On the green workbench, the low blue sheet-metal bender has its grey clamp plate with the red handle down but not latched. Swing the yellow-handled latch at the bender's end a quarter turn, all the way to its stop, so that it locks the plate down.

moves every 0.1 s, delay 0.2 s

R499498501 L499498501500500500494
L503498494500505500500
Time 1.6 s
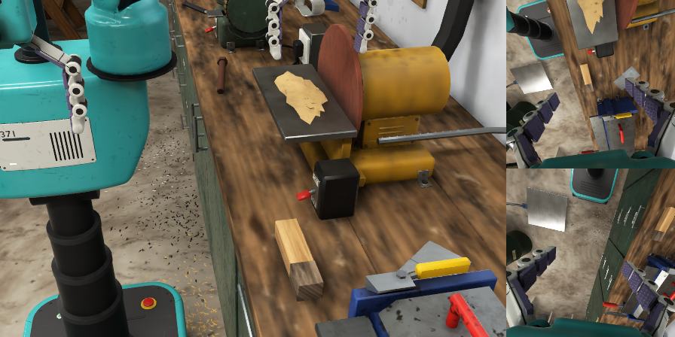C534 R440576385500600500598500519116e377482465 L528579449500600500598500519116e448477505

L510499483500512500484
L520499469500521500500
L528501457500528500473
L533502449500532500500
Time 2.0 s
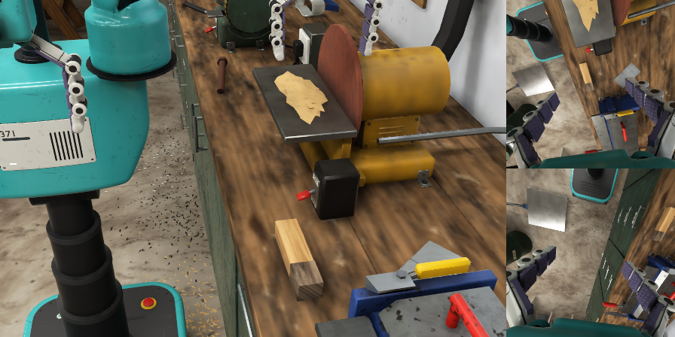C534 R440576385500600500598500519116e378482465 L530579446500600500599500511116e450477504

R498499501 L536504445499534500464
L536506444499534499500
L536509445499534499490
L535513446499534499500
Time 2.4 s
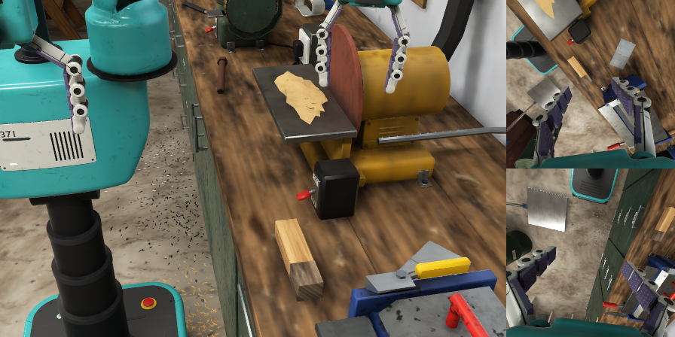C534 R441576385500600500598500519116e377482465 L544581427499600501595501470079e467481489

L535517446499534499490
L534522448499534499500
L532527450499534499500
L530534454499534499500
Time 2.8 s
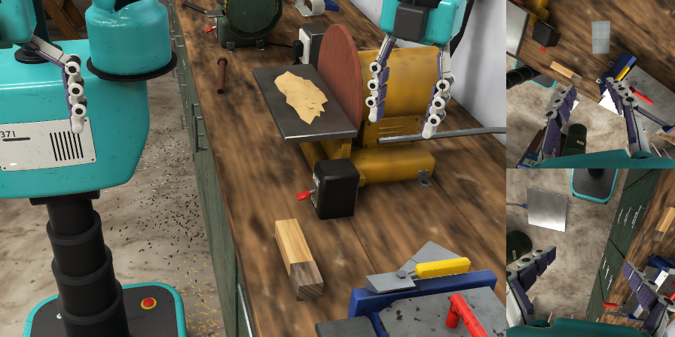C534 R440576385500600500598500519116e377482466 L556587408500600501577501436059e481490475

L527540458499534500500
L522544465499533500500
L517546474499531499500
L511542483499526499500
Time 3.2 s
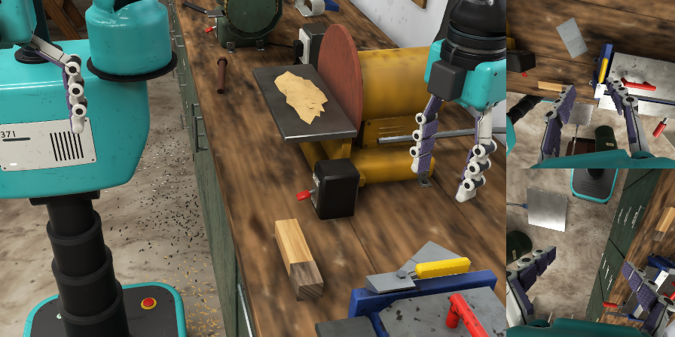C534 R440576385500600500598500519116e377482466 L566600394499600501546501411059e492503463

L506534490499521499500
L502523495499514500500
hold
hold
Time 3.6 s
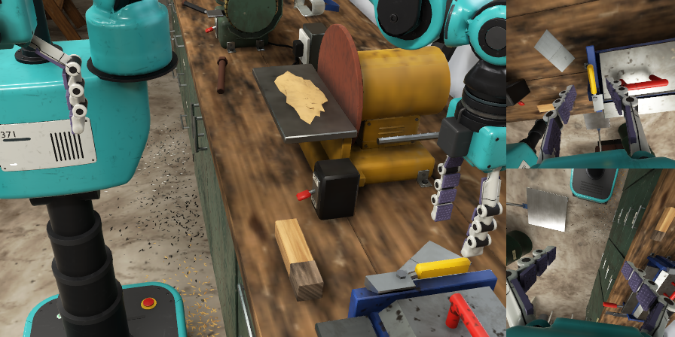C534 R440576385500600500598500519116e377482466 L569612389500600500523500403059e497510458

hold
L499498501500500499500
hold
hold
L499508501500500500493
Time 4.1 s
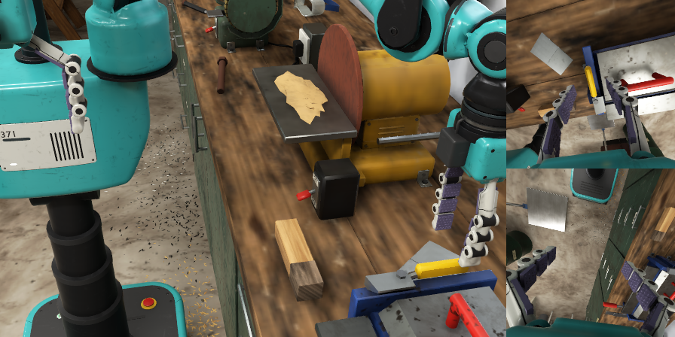C534 R440576385500600500598500519116e377482466 L569614389500600500519500402059e498512457

L500518501500500500482
L500527501
L500528501500499500478
L499523501
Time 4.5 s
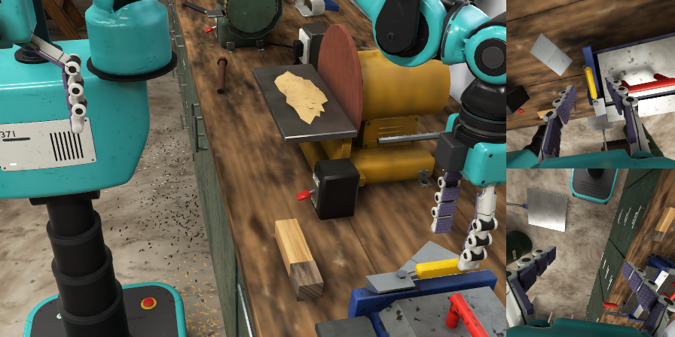C534 R440576385500600500598500519116e377482466 L569618389500600500519500402047e499515456

L499516502
L498508502
hold
hold
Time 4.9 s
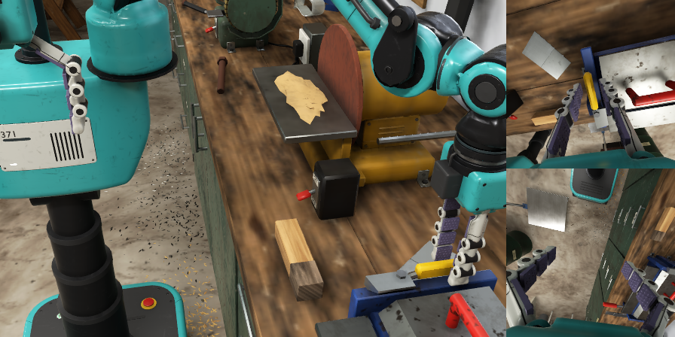C534 R440576385500600500598500519116e377482466 L569626389500600500520500402034e500518454

L499498500500500500475
hold
hold
hold
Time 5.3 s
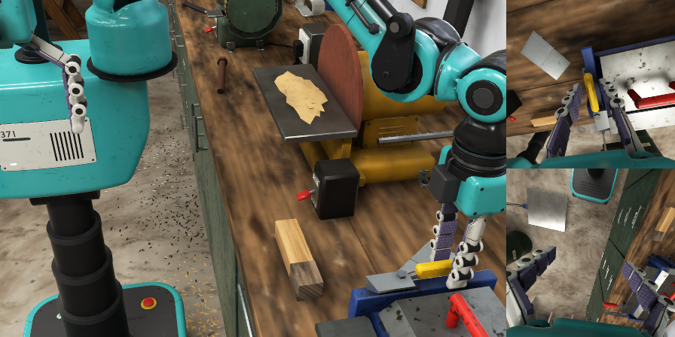C534 R440576385500600500598500519116e377482466 L569627389500600500520500402026e501518454

hold
hold
L499498501500500500495
L498498502500499500500
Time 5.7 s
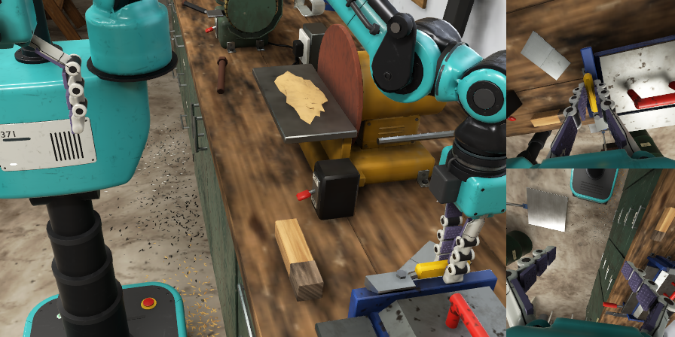C534 R440576385500600500598500519116e377482466 L569627389500600500519500402013e501518454

L497498506500491500500
L496498511500481500500
L492498517500470500500
L489498520500462500500
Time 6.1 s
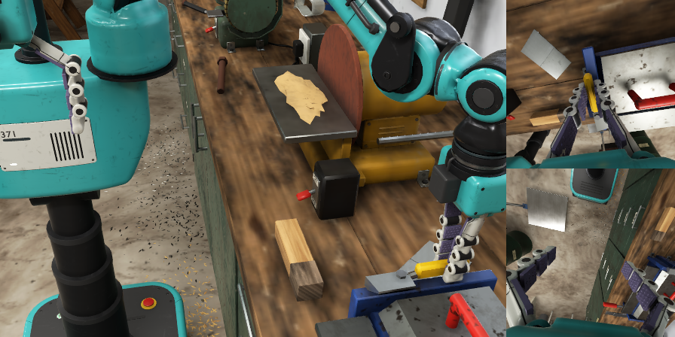C534 R440576385500600500598500519116e377482466 L569627390500600500527500404013e500517455

L485498522500456500500
L481498521501452500500
L477498519501449501500
L474498516501449501500
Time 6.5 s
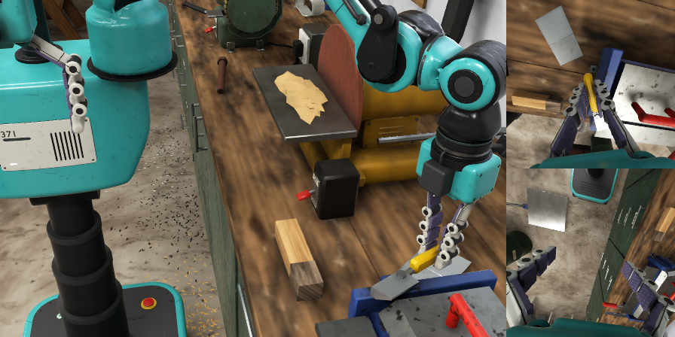C534 R440576385500600500598500519116e377482466 L565627397501600499568499427013e498512458

L473498512501450501500
L473498508500452501500
L475498504500457501500
L478498501500462501500
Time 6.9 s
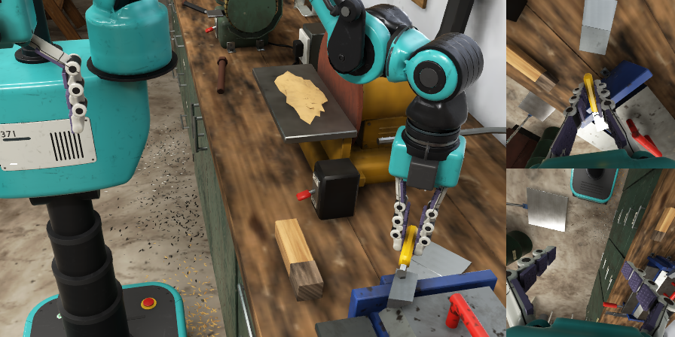C534 R440576385500600500598500519116e377482465 L558627401501600500595499470013e495508460

L482498499500470501500
L486498498500477501500
L490498498499483501500
L493498498499488501500
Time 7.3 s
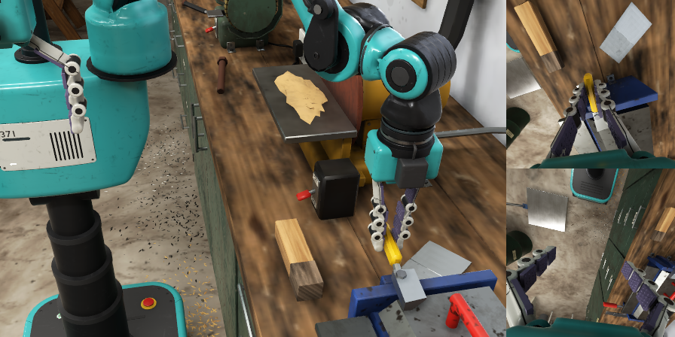C534 R440576385500600500598500519116e377482465 L551627402501600501599499514013e491504461

hold
hold
hold
hold
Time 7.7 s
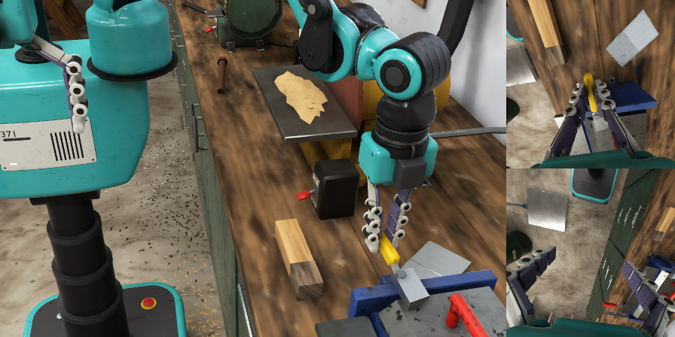C534 R441576385500600500598500519116e377482465 L550627402500600501597499522014e491504461

L497498499500498500527
hold
hold
L499498501
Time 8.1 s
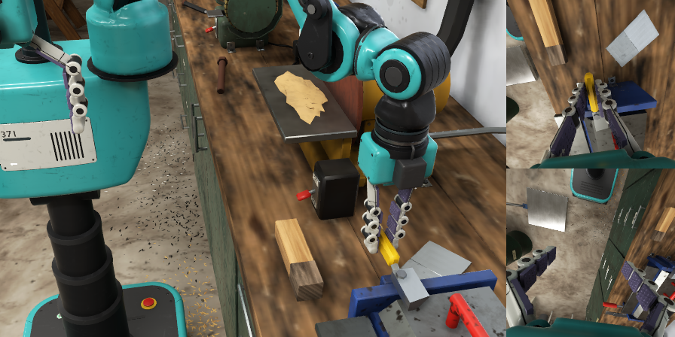C534 R440576385500600500598500519116e377482466 L549627401501600501597499523035e491504460

L500496502499499500534
L499486502
L499473501500500500540
L498456501500500500540
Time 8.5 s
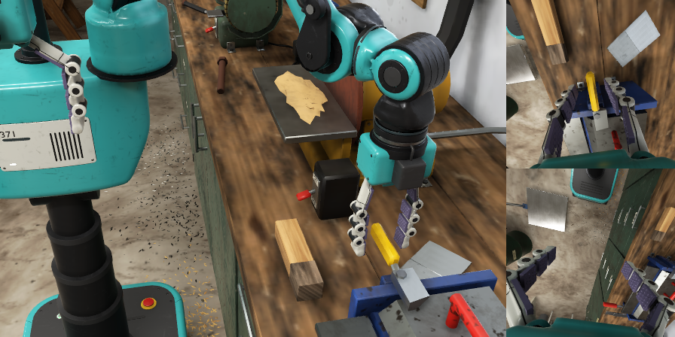C534 R440576385500600500598500519116e377482466 L549626401500600500597500525075e490503461

L498445500500500500525
L498445501
L499452501
L499468501
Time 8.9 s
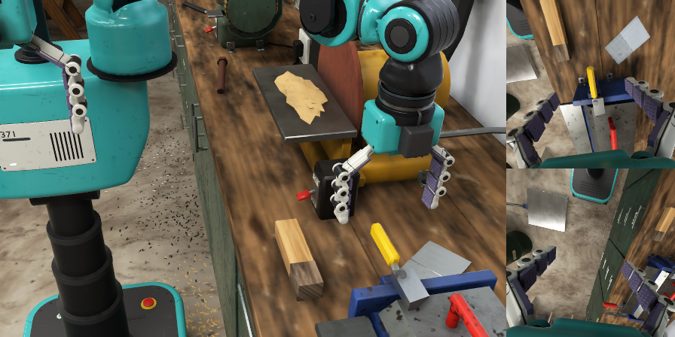C534 R440576385500600500598500519116e377482466 L549611401500600500597500525115e485497466

hold
hold
hold
hold
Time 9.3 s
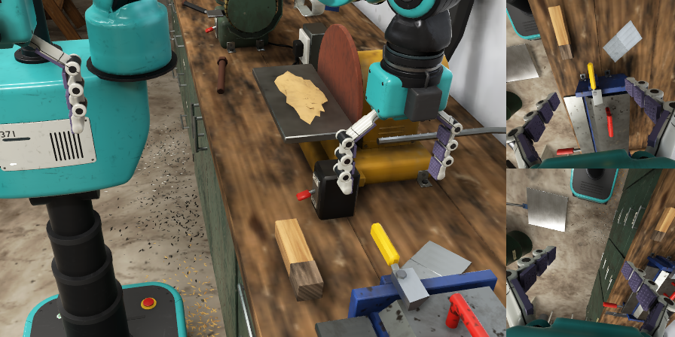C534 R440576385500600500598500519116e377482465 L549603401500600500597500525115e483494469

hold
hold
hold
L498497501
L497496502
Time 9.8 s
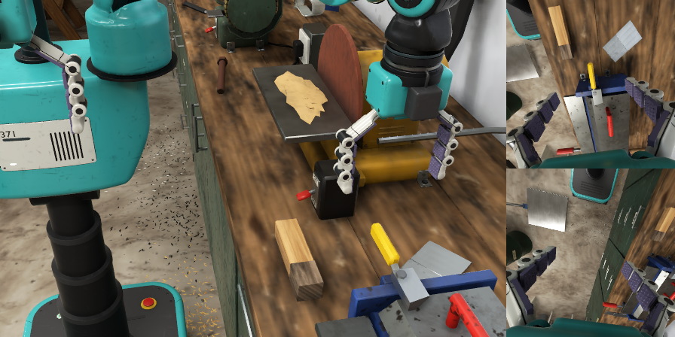C534 R440576385500600500598500519116e377482466 L549603401500600500597500525115e483494469

hold
hold
hold
hold
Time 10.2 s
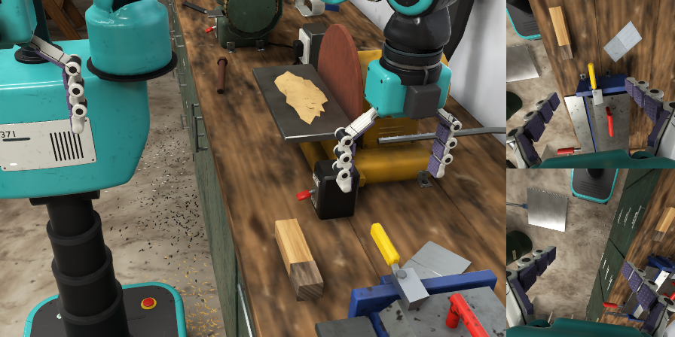C534 R440576385500600500598500519116e377482466 L549603402500600500597500525115e482493469

hold
hold
hold
hold
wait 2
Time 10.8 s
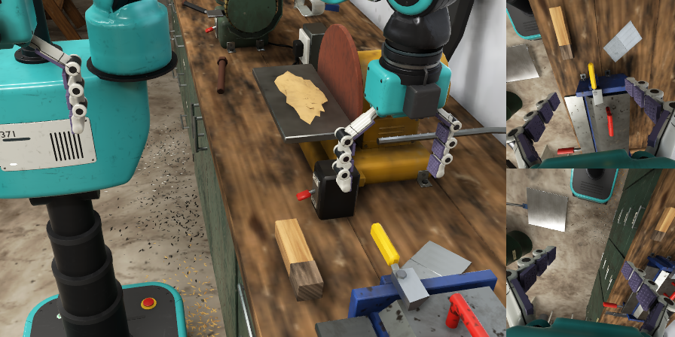C534 R440576385500600500598500519116e377482466 L549603402500600500597500525115e482493469

hold
hold
hold
hold
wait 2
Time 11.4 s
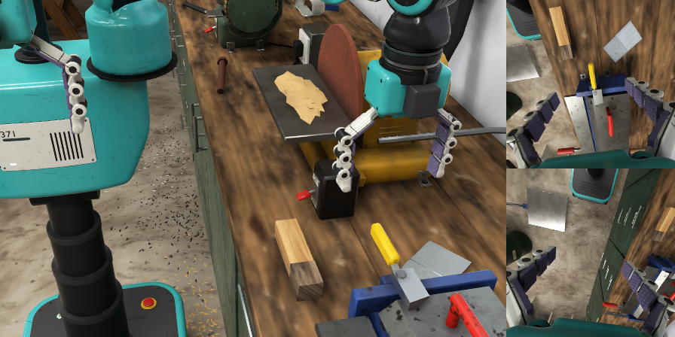C534 R440576385500600500598500519116e377482466 L549603402500600500597500525115e482493469

hold
hold
hold
hold
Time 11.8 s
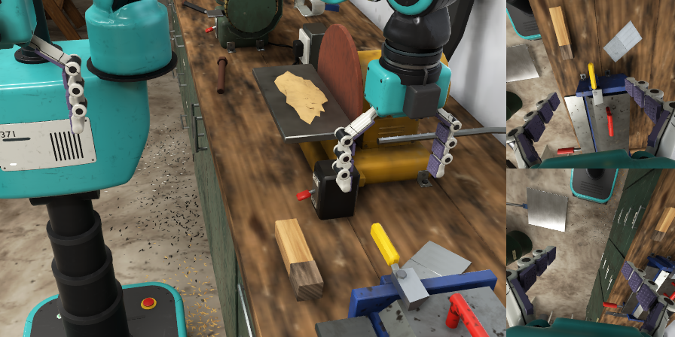C534 R440576385500600500598500519116e377482466 L549603402500600500597500525115e482493469

done
